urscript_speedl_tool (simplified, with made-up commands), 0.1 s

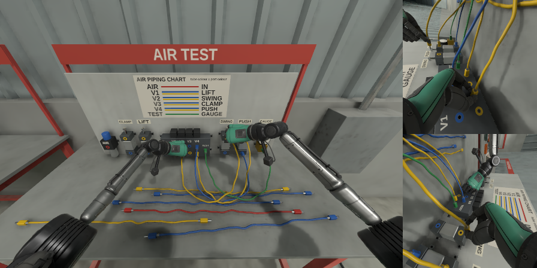R 135 358 508, 1 64 77, -100 1 0, 1, tips 12 35 124, 20 57 125, 7 45 62, -10 43 55, -22 42 51. L -103 482 556, 1 70 71, -100 1 0, 1, tips 20 -35 124, 16 -57 125, 7 -45 63, -10 -43 56, -22 -42 51. Base. Head 0 30. Camera 1395, 0 54 84, 100 0 0

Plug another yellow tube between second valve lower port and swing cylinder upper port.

right: speedl(in_tool([-0.007, 0.001, -0.005, 0.00, 0.00, 0.00]), a=5)
right: rq_move(255)
right: set_thumb([0.009, 0.003, 0.001])
right: set_index([0.000, 0.000, 0.000])
right: set_middle([0.000, 0.000, 0.000])
right: set_ring([0.000, 0.000, 0.000])
right: set_little([0.000, 0.000, 0.000])
left: speedl(in_tool([0.000, 0.000, 0.000, 0.00, 0.00, 0.00]), a=5)
left: rq_move(255)
left: set_thumb([0.000, 0.000, 0.000])
left: set_index([0.000, 0.000, 0.000])
left: set_middle([0.000, 0.000, 0.000])
left: set_ring([0.000, 0.000, 0.000])
left: set_little([0.000, 0.000, 0.000])
set_base([0.000, 0.000, 0.00])
set_head([0.00, 0.00])
